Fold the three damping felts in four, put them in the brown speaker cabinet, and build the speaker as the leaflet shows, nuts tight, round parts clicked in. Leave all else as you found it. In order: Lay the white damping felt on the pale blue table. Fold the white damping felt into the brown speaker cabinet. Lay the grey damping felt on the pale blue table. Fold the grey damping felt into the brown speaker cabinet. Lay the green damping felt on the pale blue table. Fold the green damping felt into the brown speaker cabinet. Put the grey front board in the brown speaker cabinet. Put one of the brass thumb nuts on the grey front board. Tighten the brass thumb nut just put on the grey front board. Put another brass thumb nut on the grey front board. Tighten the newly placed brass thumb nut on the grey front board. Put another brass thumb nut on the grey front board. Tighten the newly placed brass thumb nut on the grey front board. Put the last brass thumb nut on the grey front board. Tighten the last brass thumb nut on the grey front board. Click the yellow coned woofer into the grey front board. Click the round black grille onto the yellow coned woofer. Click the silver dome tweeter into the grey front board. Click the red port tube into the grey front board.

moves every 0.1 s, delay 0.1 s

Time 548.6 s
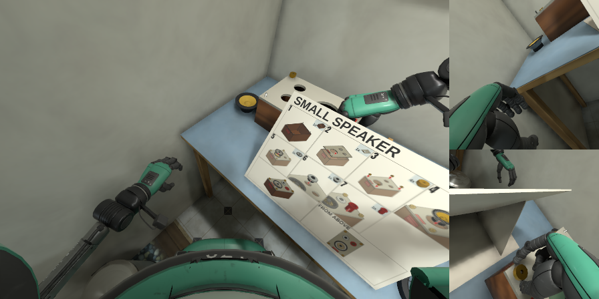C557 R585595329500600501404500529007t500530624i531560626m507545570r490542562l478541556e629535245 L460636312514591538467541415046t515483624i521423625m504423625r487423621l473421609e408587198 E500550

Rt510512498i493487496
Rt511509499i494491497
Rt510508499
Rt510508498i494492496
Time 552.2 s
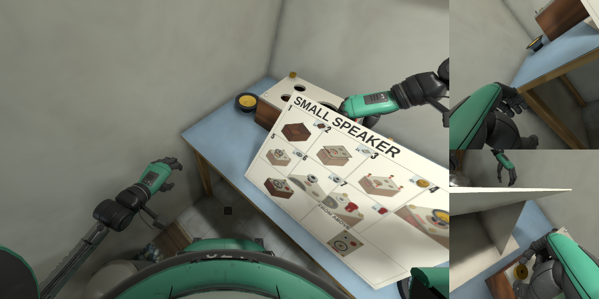C557 R585595329500600501404500529017t511524624i520566626m507545570r490542562l478541556e629535245 L460636312514591538467541415046t515483624i521423625m504423625r487423621l473421609e408587198 E500550

Rt491508499i508493499
Rt500509500i501491499
Rt508511499i495488497
Rt510512499i493487497
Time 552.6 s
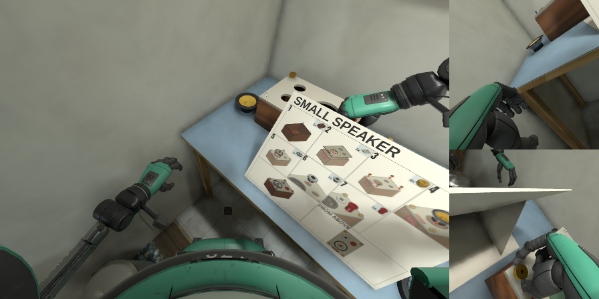C557 R585595329500600501404500529003t501533624i530557625m507545570r490542562l478541556e629535245 L460636312514591538467541415046t515483624i521423625m504423625r487423621l473421609e408587198 E500550

Rt511508499i494491497
hold
Rt511508498i494492496
Rt512508498
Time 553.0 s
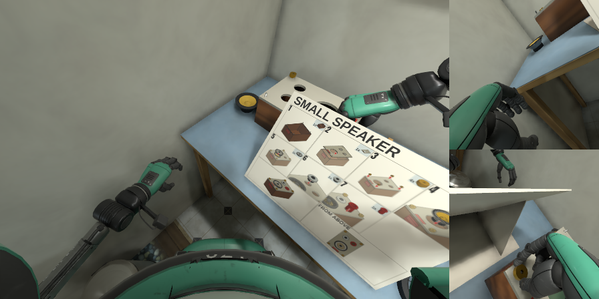C557 R585595329500600501404500529004t503532624i527557626m507545570r490542562l478541556e629535245 L460636312514591538467541415046t515483624i521423625m504423625r487423621l473421609e408587198 E500550

Rt512509497i494491495
Rt512510497i494490496
Rt511511497i494489496
Rt511512496
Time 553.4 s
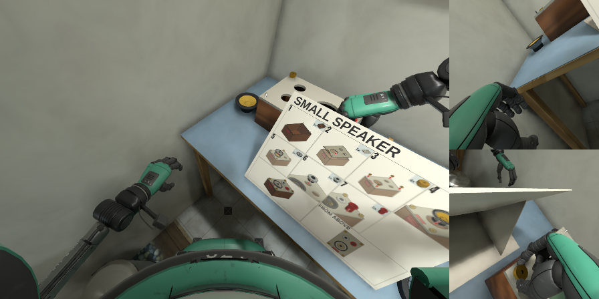C557 R585595329500600501404500529009t509529624i520561626m507545570r490542562l478541556e629535245 L460636312514591538467541415046t515483624i521423625m504423625r487423621l473421609e408587198 E500550

hold
Rt503499499i498501499
Rt501496500i499504500
Rt500496500
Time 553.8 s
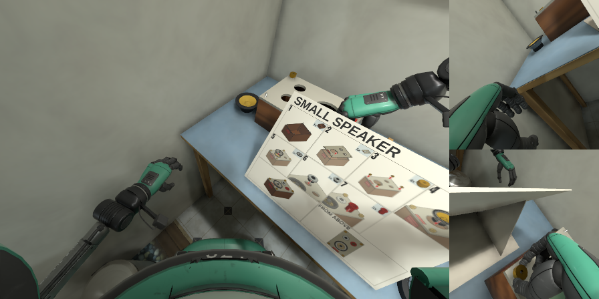C557 R585595329500600501404500529012t515527624i516563626m507545570r490542562l478541556e629535245 L460636312514591538467541415046t515483624i521423625m504423625r487423621l473421609e408587198 E500550

Rt496498500i505502500
Rt489501500i510498500
Rt486505500i514495500
Rt488507500i511493500
